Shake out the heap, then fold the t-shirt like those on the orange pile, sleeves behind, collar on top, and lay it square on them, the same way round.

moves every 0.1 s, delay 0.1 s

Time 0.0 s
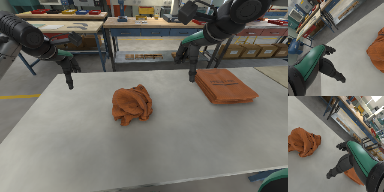C544 R539550338500600500481500598096t515488623i521606624m504606625r487607622l472604602e612495262 L432568347499600500519500402096t515512623i521394624m504394625r487393622l472396602e398565262 E489536

hold
R496502499500497500500t500506501i500494501m500494500r500494500l500496502
R490506498500493500500t500511501i500489501m500488500r500488500l500491504
R483511497500489500500t500511501i500488501m500488500r500488500
R478514496500485500500t500512500i500488500m500488500r500488500
R475515496500483500500t500512500i500489500m500488500r500488500l501495503
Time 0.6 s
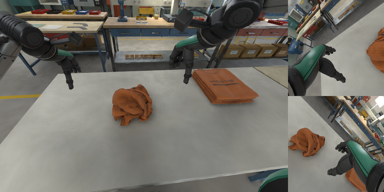C544 R532554337501600501466500594077t515501624i521592626m504593625r488593622l472596606e610495265 L432568347499600500519500402096t515512623i521394624m504394625r487393622l472396602e398565262 E489536

R476516496500482501500t500505500i500501500m500497500r500494500l501493503
R477516496500482501500t500514500i500494500m500496500r500494500l501490503
R479516497500483501500t500502500i500497500m500497500r500498500l500493501
R480516497500483501500t500503500i500497500m500495500r500496500l500495500
R481516497500483501500t500499500i500500499m500499500r500498500
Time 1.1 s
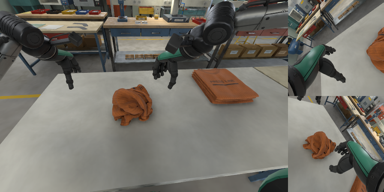C544 R520563335500600500438500578058t515512624i521584626m504584625r488584622l473585609e606496273 L432568347499600500519500402096t515512623i521394624m504394625r487393622l472396602e398565262 E489536

R483516498500482501500t501517498i500492499m500497499
R485516498500482501500t500501500i500498500m500498500
R487516498500483500500t500507499i500495500m500496499
R489516499500483500500t499491500i500502500m500499500
R490520499499483501500t500494500i500501500
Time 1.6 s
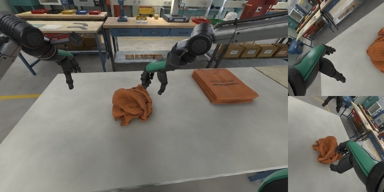C544 R512572334501600500416501554047t515518624i521580625m504581625r488583622l473584609e603501281 L432568347499600500519500402096t515512623i521394624m504394625r487393622l472396602e398565262 E489536

R489526500499483501500
R489531500500482501500
R489533500501482501500
R491534501500483501500
R493535501500483500500
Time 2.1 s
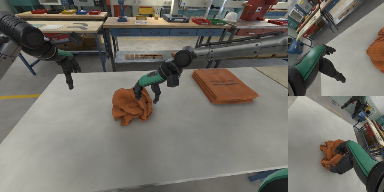C544 R506588335500600500403500525054t515512624i521582625m504581625r488583622l473584609e599512291 L432568347499600500519500402096t515512623i521394624m504394625r487393622l472396602e398565262 E489536

R496531501500485500500
R497523501500488501500e492513510
R499513501501493501500e495505505
R500505500e499501501 L500499499
Re500500500
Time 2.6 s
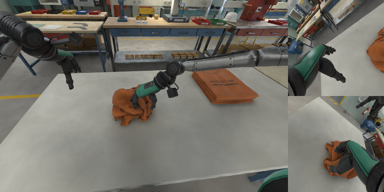C544 R505599335500600500400500507054t515512624i521582625m504581625r488583622l473584609e596518296 L432568347499600500519500402096t515512623i521394624m504394625r487393622l472396602e398565262 E489536

R500499500500500500500
hold
hold
hold
R500501500
R500504500
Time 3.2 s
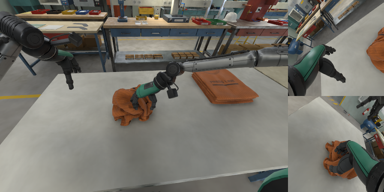C544 R505599335500600500400500507054t515512624i521582625m504581625r488583622l473584609e596519296 L432568347499600500519500402096t515512623i521394624m504394625r487393622l472396602e398565262 E489536

R500505500
R500506500
R501506500
R501506500
R500505500
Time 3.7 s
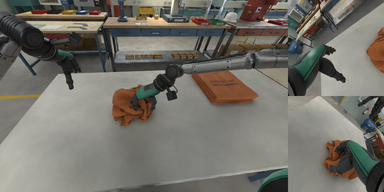C544 R505602335500600500400500507054t515512624i521582625m504581625r488583622l473584609e595520297 L432568347499600500519500402096t515512623i521394624m504394625r487393622l472396602e398565262 E489536

R499505500
R500505500
R500505500
R500505500
R500506500
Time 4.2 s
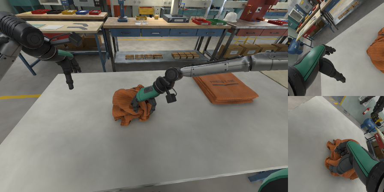C544 R505605336500600500400500507054t515512624i521582625m504581625r488583622l473584609e594521298 L432568347499600500519500402096t515512623i521394624m504394625r487393622l472396602e398565262 E489536

R500506500e497500502
R500505500e496498502
R500505501e496498502
R500505500
R500506500499500500500
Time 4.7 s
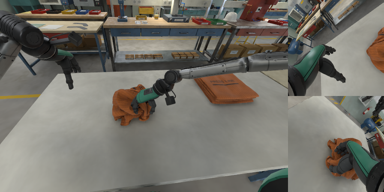C544 R505608336500600500400500507054t515512624i521582625m504581625r488583622l473584609e593521299 L432568347499600500519500402096t515512623i521394624m504394625r487393622l472396602e398565262 E489536

R500506500
R500505501
R500505500
R500506500
R500506500
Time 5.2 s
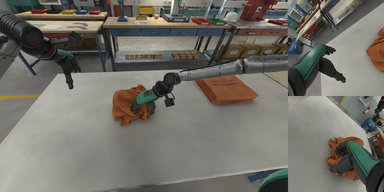C544 R505611336500600499400500507054t515512624i521582625m504581625r488583622l473584609e592523299 L432568347499600500519500402096t515512623i521394624m504394625r487393622l472396602e398565262 E489536

R500505500
R500505500
R500506500
R500506500
R501506500
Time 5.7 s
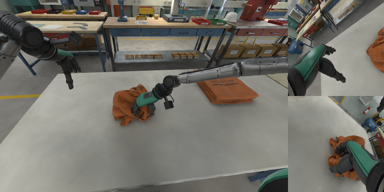C544 R505614336500600499400500507054t515512624i521582625m504581625r488583622l473584609e592524300 L432568347499600500519500402096t515512623i521394624m504394625r487393622l472396602e398565262 E489536

R501506501
R500506501m500501501l500501500e496499502
R499506500
R500506500
R501507500r500499500
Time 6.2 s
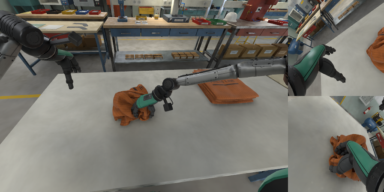C544 R505617336500600500400500507055t515512624i521582625m504582625r488583622l473585609e590525301 L432568347499600500519500402096t515512623i521394624m504394625r487393622l472396602e398565262 E489536

R501507500l499500501e496500502
R500507500e496499502
R500500500500500500500l499499500
R501499500
hold
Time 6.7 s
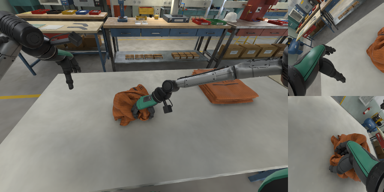C544 R505618336499600500400499507055t515512624i521582625m504582625r488582622l472584610e590525301 L432568347499600500519500402096t515512623i521394624m504394625r487393622l472396602e398565262 E489536

hold
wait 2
Rm499501500l500499500
Rt500502500i500498500m499499500r500498500l500497500
R501501500499500499500t500505500i500495500m500495500r500495500l500494500
R501501500499500498500t500505500l500494500
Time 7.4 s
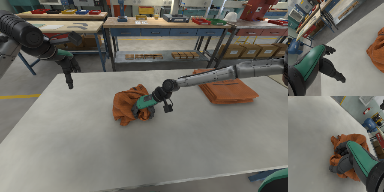C544 R505618336499600500400500507052t515513624i521580625m504581625r487581622l472582609e590525301 L432568347499600500519500402096t515512623i521394624m504394625r487393622l472396602e398565262 E489536

Rt500505500i500495500m500495500r500495500l500494500
R500501500t500504500i500495500m500495500r500495500l500494500
Rt500504500i500495500m500495500r500495500l500494500
Ri500495500m500495500r500495500l500494500
Rt500503500i500495500m500495500r500495500l500495500
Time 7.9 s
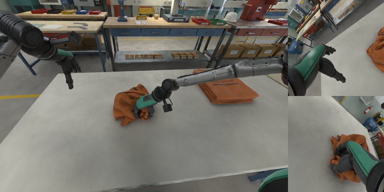C544 R505618336501600500400501507038t515520624i521572625m504573625r487574622l473573609e589524301 L432568347499600500519500402096t515512623i521394624m504394625r487393622l472396602e399565262 E489536

Rt500504500i500495500m500495500r500495500l500495500
Ri500495500m500495500r500495500l500495500
Rt500504500i500495500m500495500r500495500l500495500
Rt500504500i500495500m500495500r500494500l500495500
Rt500504500i500495500m500495500r500494500l500495500
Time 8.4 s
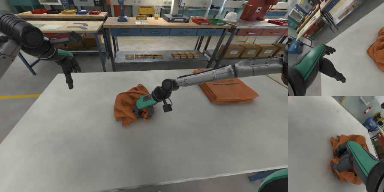C544 R505618336501600500400501507026t515524624i521564625m504566625r487568622l473566609e589524301 L432568347499600500519500402096t515512623i521394624m504394625r487393622l472396602e399565262 E489536

Rt500504500i500495500m500495500r500494500l500495500
Rt500505500i500495500m500496500r500494500l500495500
Rt500505500i500495500m500496500r500494500l500495500
Rt499505500i500495500m500496500r500494499l500495500
Rt499505500i500494500m500496501r500493499l500495500
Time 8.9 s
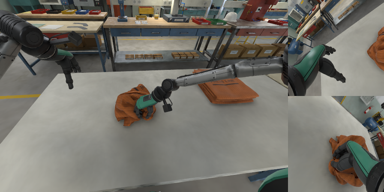C544 R505618336501600500400501507012t515530624i521557626m504559625r487560622l473558609e589524301 L432568347499600500519500402096t515512623i521394624m504394625r487393622l472396602e399565262 E489536

Rt500505500i500494500m500496501r501493499l500495500
Rt500506500i500494500m500496501l500495500
Rt500506500i500494499m500495500r500494500l500495500
Rt500506500i500495499m500495500r500495500l500495500
Rt500506500m500495500r500495500
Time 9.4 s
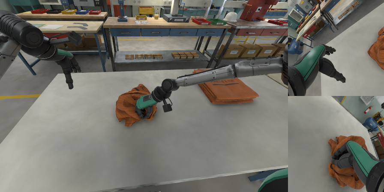C544 R505618336501600500400501507000t515538625i521549625m504551625r487552622l473551610e589524301 L432568347499600500519500402096t515512623i521394624m504394625r487393622l472396602e399565262 E489536

Rt500507500m500495500r500495500
Rt500508499
Rt500508499
Rt502517493i499491496m500496498
Rt503529486i498483493m501493496 Lt500499500i500501500m500501500r500501500l500501500
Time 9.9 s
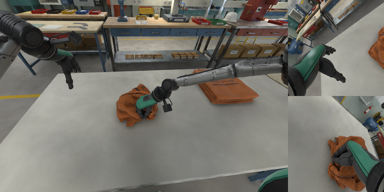C544 R505618336501600500400501507000t515542626i522551626m504547625r487548622l473549609e589524302 L432568347499600500519500402096t515512623i521394624m504394625r487393622l472396602e399565262 E489536

R501497499500501500500t503519490i498491496m500500498r500505501l498505501 L503501497500503500500t500494501i500506501m500507500r500507500l500505503
R502492497500502500500t501491500i500512502m499523504r498522502l495520503 L506503493500508501500t500489501i500511501m500512500r500512500l500508504
R503485495500503500500t501469502i501529501m499538502r498537501l499531502 L509506489500512502500t500485501i500514501m500512500r500512500
R504480493500503500500t501462502i501534499m499538501r500533499l501533499 L513508487501515502500t500487500i500512500m500512500r500512500l501507503
R505478493500503500500t500467500i500525498m501522498r502520498l503520497 L515509486501517502500t500494500i500502500m500503500r500506500l500506502
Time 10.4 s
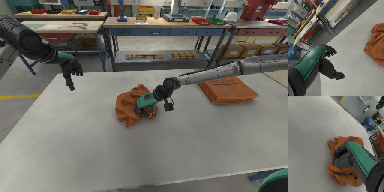C544 R506612334501600500401501510040t515522626i521576627m503579627r485580624l470579612e591519299 L435570343497600500503501400073t515497624i521410626m504408625r488407622l472404607e397567259 E489536

R506478494500504500500i500514498m501510498r502511498l502512497 L516510486500518502500t500485500i500507500m500505500r500507500l500508503
R507478496500504500500m501504499r501505499l501507498 L517511486500518502500t500496500i500503500r500502500l500507502
R508477497500503500500 L518511487500518502500m500505500r500504500
R509477497500503500500 L519511487500518502500t500498500i500502500m500501500
R510477498500504500500 L519511487500518502500t501482498i500509500m500504500
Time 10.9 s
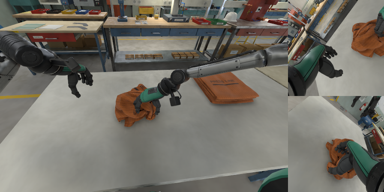C544 R510600332500600500401500517070t515504624i521589625m504589625r487590622l473591609e597512293 L444576336493600502470500405060t515489624i521414626m504413625r488414622l472413609e395570254 E489536

R513478499500506501500 L520512487501518503500t500502500i500501500m500502500
R516477501501508503500 L521513488502517503500
R522477502501509504500 L524514488503517503500
R529476504501509504500 L526514488503517503500
R534476505501510504500 L528514488503518503500t500501500
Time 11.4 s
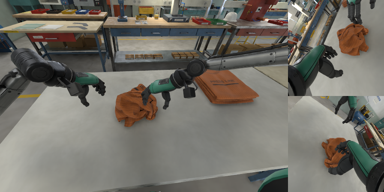C544 R520588333494600502405494531070t515504624i521590625m504589625r487590622l473591609e609510281 L456583329489599509441501419060t515491624i521416626m504415625r488415622l472413609e396574251 E489536

R536476505502510504500 L528514489503518503500
R536477505502510504500 L527515490503517503500
R536478506502510504500e526527465 L526516491503517503500
R533478506502510504500e522540469 L524516492503517503500
R530478506502510504500 L522517494503517503500
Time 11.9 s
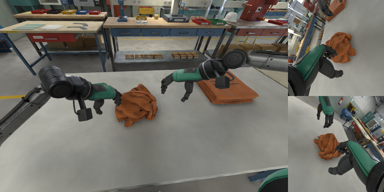C544 R538576336486599508413484547070t515504624i521590625m504589625r487590622l473591609e624525262 L470592325487597519419500442060t515491624i521416626m504415625r488415622l472413609e399577252 E489536

R529477506503510505500 L523520495504517502500
R530474507504511505500 L524523495505517502500
R530473508505512505500 L523525495505517502500
R527475509505512506500 L521525496505517502500
R520480508504510505500 L516522498504515501500
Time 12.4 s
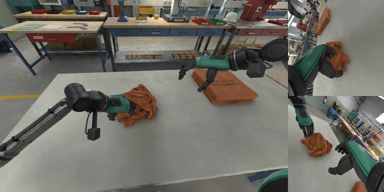C544 R552563340477596519427470561070t515504624i521590625m504589625r487590622l473591609e624557253 L482604323490595530405500470060t515491624i521416626m504415625r488415622l472413609e402581252 E489536

R514486506503507503500 L510517499503511500500
R507492503502504502500 L505510500502507500500
R502497501
hold
hold
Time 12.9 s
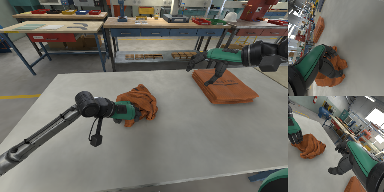C544 R556559342475594524433466565070t515504624i521590625m504589625r487590622l473591609e624560252 L485609323494594534402500481060t515491624i521416626m504415625r488415622l472413609e403582251 E489536

hold
L499501501
L499503502
L499504503
L500504504
L500504504
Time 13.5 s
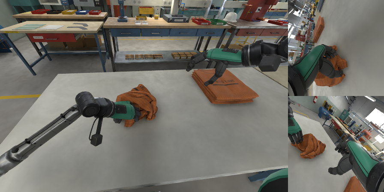C544 R556559342475594524432466565070t515504624i521590625m504589625r487590622l473591609e624560252 L485611324494594533402500481060t515491624i521416626m504415625r488415622l472413609e404583252 E489536

L500504503
L500505503
L499505503
L499505503
L499504503
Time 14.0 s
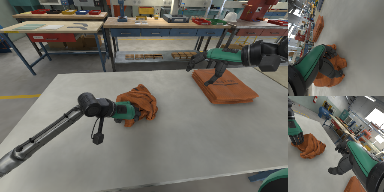C544 R556559342475594524432466565070t515504624i521590625m504589625r487590622l473591609e624560252 L484613326494594534402500481060t515491624i521416626m504415625r488415622l472413609e404583252 E489536

L500504503
L500505503
L500505502
L499505502
L499505502
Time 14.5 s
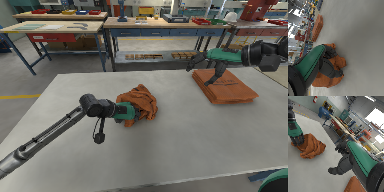C544 R556559342475594524432466565070t515504624i521590625m504589625r487590622l473591609e624560252 L484616327494594534402500481060t515491624i521416626m504415625r488415622l472413609e405584252 E489536

L500505502
L500505503
L500505502
L500506501
L499506501
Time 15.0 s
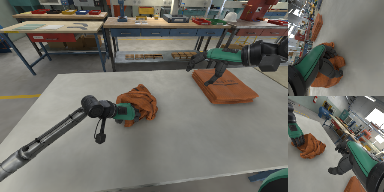C544 R556559342475594524432466565070t515504624i521590625m504589625r487590622l473591609e624560252 L484619328494594534402500481060t515491624i521416626m504415625r488415622l472413609e406585252 E489536

L499506502
L500506501
L500506501
L500506501
L500507501
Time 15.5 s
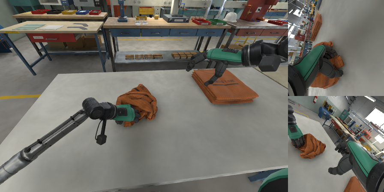C544 R556559342475594524432466565070t515504624i521590625m504589625r487590622l473591609e624560252 L484621329494594534402501481060t515491624i521416625m504416625r488415622l472414609e406585251 E489536

L499499500
L499499500
hold
hold
Lm500499501
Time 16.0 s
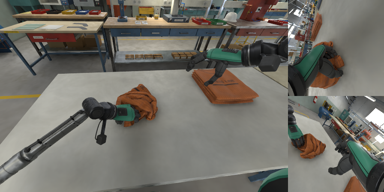C544 R556559342475594524432466565070t515504624i521590625m504589625r487590622l473591609e624560252 L484621329494594534402500481060t515491624i521416626m504416625r488415622l472414609e406585251 E489536

hold
hold
Lr499501500
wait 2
L499504500m500498500
L499506499
L499507499r501500500
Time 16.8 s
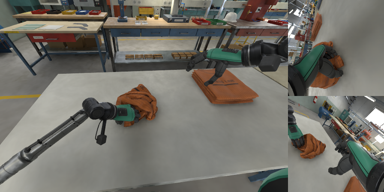C544 R556559342475594524432466565070t515504624i521590625m504589625r487590622l473591609e624560252 L484621329494594534402501481060t515491624i520416625m504416625r487415622l472414609e406585251 E489536

L499509499499499501500
L499511499i501500500
L500500501499500501500m501498501
hold
hold
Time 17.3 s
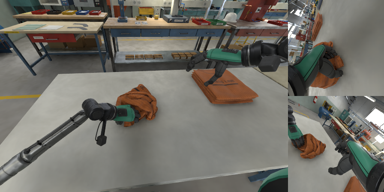C544 R556559342475594524432466565070t515504624i521590625m504589625r487590622l473591609e624560252 L484621329494594534402501481060t515491624i521416625m504416625r488415622l472414609e406585251 E489536

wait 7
Li500501500r499499500
hold
hold
hold
hold
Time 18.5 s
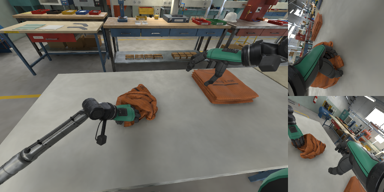C544 R556559342475594524432466565070t515504624i521590625m504589625r487590622l473591609e624560252 L484621329494594534402501481060t515491624i521416625m504416626r488415621l472414609e406585251 E489536

hold
hold
hold
Lm500499501r501500500
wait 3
L499501499501502502500
L499501498504505502500
L499501497506508501500
L499500496507510501500
L499500495508510501500m501499500
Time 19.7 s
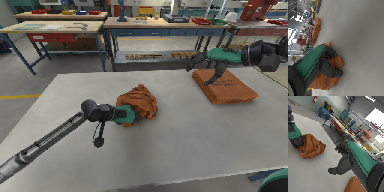C544 R556559342475594524432466565070t515504624i521590625m504589625r487590622l473591609e624560252 L484621328497591542400501491060t515491624i521416625m504415626r488415621l472413609e404585249 E489536

L500500495509510501500
L499499495509511501500i500499500m500500499
L499499496508510501500m500501499
L499499497506508501500
L500499498504506500500m500501500
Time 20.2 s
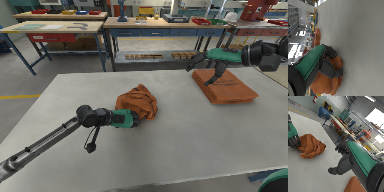C544 R556559342475594524432466565070t515504624i521590625m504589625r487590622l473591609e624560252 L484620326504584555400499509060t515491624i521415625m504415625r488415621l472413609e400583246 E489536

L500499499503503500500
L500500500501501500500
L500500500
hold
hold
L500502500
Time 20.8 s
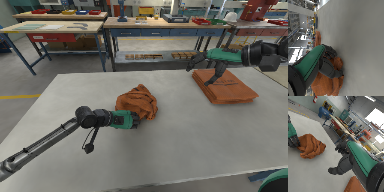C544 R556559342475594524432466565070t515504624i521590625m504589625r487590622l473591609e624560252 L484620326506582556401499512060t515491624i521415625m504416625r488415621l472413609e399583245 E489536

L500505500
L500506500
L499507500500500500500
L499509501i501500500
L500499501
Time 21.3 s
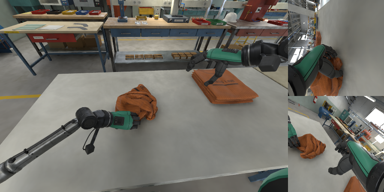C544 R556559342475594524432466565070t515504624i521590625m504589625r487590622l473591609e624560252 L484621327507582557401500512060t515491624i520416625m504416625r488415621l472413609e400584245 E489536

L500499501
Li502500501
hold
hold
Li500499500
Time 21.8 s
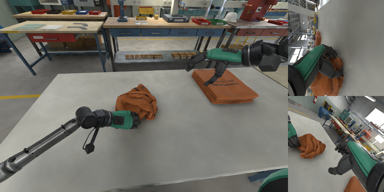C544 R556559342475594524432466565070t515504624i521590625m504589625r487590622l473591609e624560252 L484621326506582557401499512060t515491624i521416626m504416625r488415621l472413609e400583245 E489536

hold
L499501501t500495500i500504500m500505500r500505500l500504500
L499501503
L499501505500500500500t500495500i500504500m500505500r500505500l500504500
L499500505t500496500i500504500m500505500r500505500l500504500
L498500504t500496500i500505500m500505500r499505500l500504500
Lt500496500i500505500m500505500r499505500l500504500
